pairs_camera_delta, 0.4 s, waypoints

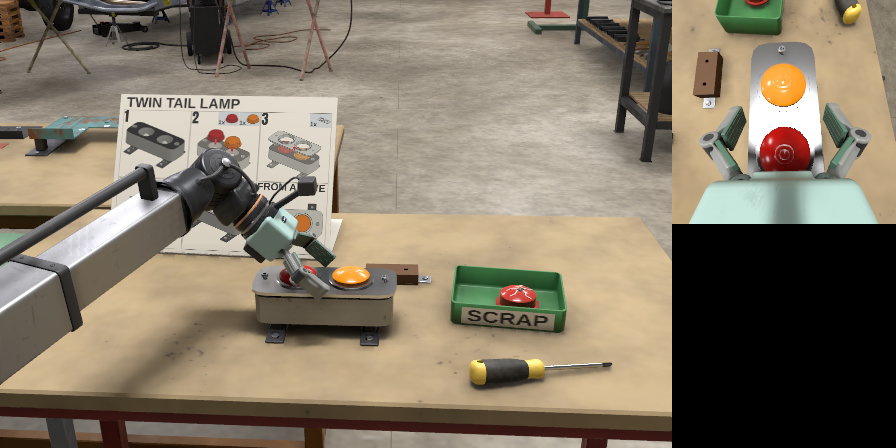R -12 81 1144, 74 63 21, -8 39 -92, 96. Camera 604, -2 -92 -39

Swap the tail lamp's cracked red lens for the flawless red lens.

position x=+0 y=-21 z=-10 grip=-36
